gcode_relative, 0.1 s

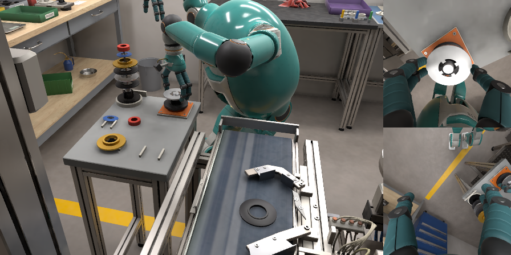R 318 -194 272, 0 0 -100, 0 100 0, 126, tips 0 -75 146, 12 74 147, -12 74 147. L 375 130 71, -1 3 -100, 22 -98 -3, 81, tips 0 53 145, 12 -45 147, -12 -45 147. Base. Camera 831 1094 597, -40 -75 -53, -88 47 0

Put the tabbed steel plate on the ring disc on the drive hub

T2 G91 G1 X0.0 Y-0.2 Z-4.6 A0.0 B0.0 C0.0 S66.2
